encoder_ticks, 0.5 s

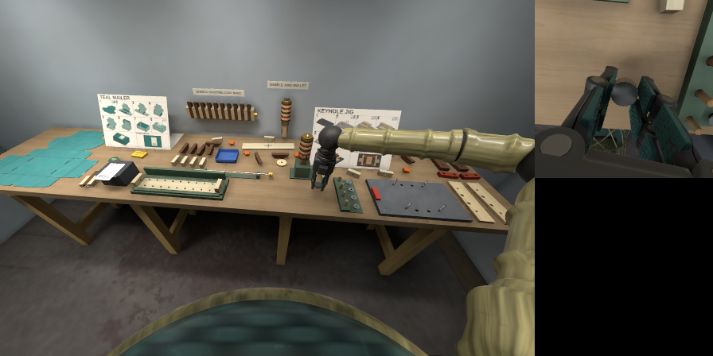R joints 103 51 68 111 -86 -77 -104, 698 -225 76, -1 0 -100, -30 -95 0, 27. Torso joints 644. Base. Camera 133 -1 656, 72 0 -70, 0 -100 0
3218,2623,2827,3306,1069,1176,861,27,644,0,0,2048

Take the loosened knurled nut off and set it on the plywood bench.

3178,2623,2808,3309,1022,1218,962,0,645,0,0,2048
